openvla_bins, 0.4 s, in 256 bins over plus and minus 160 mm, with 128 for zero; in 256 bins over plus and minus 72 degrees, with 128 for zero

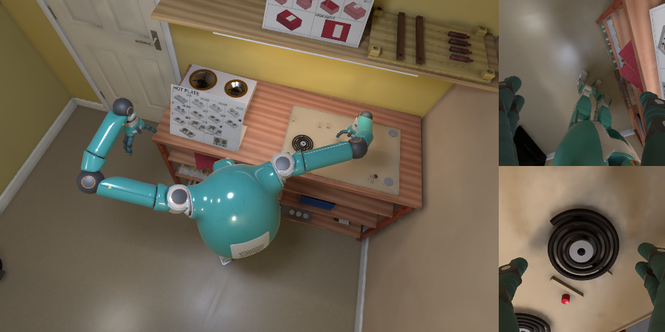R 555 -123 1661, -14 52 84, 50 77 -40, 123, tips 0 -71 145, 12 69 146, -12 69 146. L -485 -113 1300, -3 46 89, 66 -65 37, 126, tips 0 75 145, 12 -74 147, -12 -74 147. Base. Camera 2313, 3 -46 -89

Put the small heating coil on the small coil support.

128 134 140 128 128 128 247 128 128 128 128 128 128 128 128 128 128 128 128 128 128 128 255 128 128 128 128 128 128 128 128 128 128 128 128
